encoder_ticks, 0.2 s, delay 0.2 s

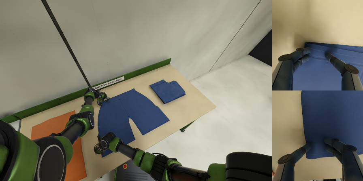R joints -68 11 70 35 -57 111, 228 256 838, 7 4 -100, 53 -85 1, 36, tips 0 -26 146, 12 26 147, -12 28 146. L joints 21 32 38 43 -65 82, 636 365 839, 7 5 -100, 53 -85 -1, 38, tips 0 28 145, 12 -26 147, -12 -29 146. Torso joints 771. Base. Head 4 53. Camera 106 7 1769, 60 5 -80, 8 -100 0
1279,2173,2845,2443,1395,3312,36,0,-26,146,12,26,147,-12,28,146,2287,2410,2484,2537,1314,2978,38,0,28,145,12,-26,147,-12,-29,146,771,0,0,2048,2098,2649

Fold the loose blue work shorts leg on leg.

1287,2163,2853,2452,1394,3300,22,0,-18,146,12,17,147,-12,22,146,2282,2415,2468,2545,1326,2971,15,0,22,145,12,-18,147,-12,-24,147,771,0,0,2048,2098,2649
